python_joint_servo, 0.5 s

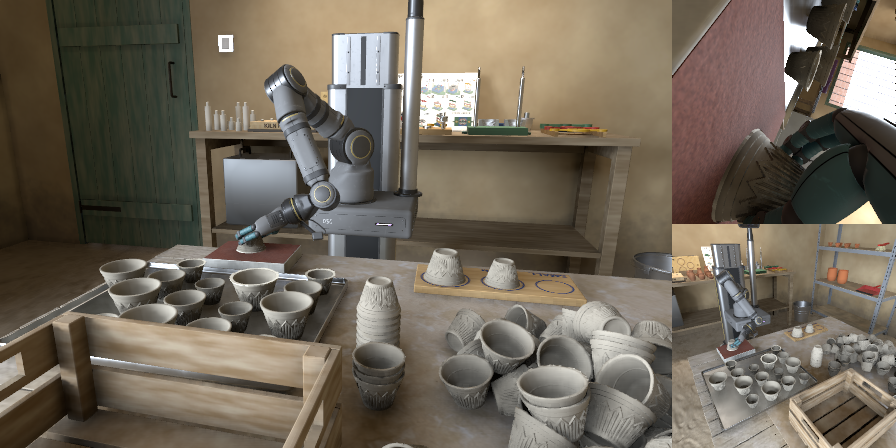R joints 50 48 46 133 65 -90 -91, 355 -195 59, -41 -73 -54, 86 -50 2, 49, tips 12 6 105, 17 69 105, 3 66 105. Torso joints 243. Base. Camera 1384 247 379, -95 -21 -25, -22 98 0
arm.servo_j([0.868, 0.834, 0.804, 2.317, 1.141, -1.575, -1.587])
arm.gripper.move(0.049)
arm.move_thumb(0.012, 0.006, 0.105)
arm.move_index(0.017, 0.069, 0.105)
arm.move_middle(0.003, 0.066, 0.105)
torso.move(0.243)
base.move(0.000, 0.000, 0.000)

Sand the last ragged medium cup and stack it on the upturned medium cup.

arm.servo_j([0.767, 0.910, 0.826, 2.179, 1.196, -1.621, -1.638])
arm.gripper.move(0.034)
arm.move_thumb(0.013, 0.021, 0.104)
arm.move_index(0.018, 0.060, 0.104)
arm.move_middle(0.004, 0.061, 0.104)
